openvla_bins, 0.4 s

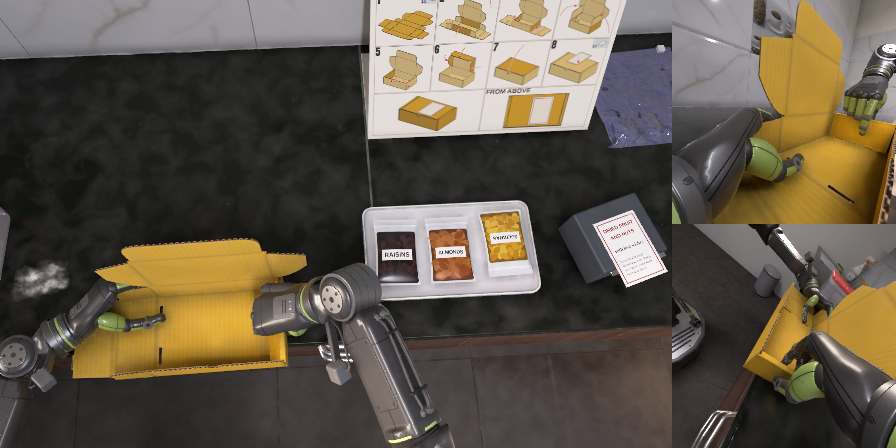R -89 171 946, -2 33 95, -100 3 -4, 4, tips 17 35 123, 16 64 125, 6 44 67, -10 42 59, -21 40 54. L -300 132 985, 87 7 49, -21 95 23, 35, tips 28 -25 123, 21 -78 125, 4 -73 125, -12 -69 122, -27 -74 109. Base. Camera 1842, 1 -33 -94

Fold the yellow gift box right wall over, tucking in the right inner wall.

128 127 125 126 119 129 0 129 131 127 129 125 126 128 128 127 128 128 128 128 128 127 128 128 128 128 128 128 109 128 128 128 128 128 128 128 128 128 128 128 128 128 128 128 128 128 128
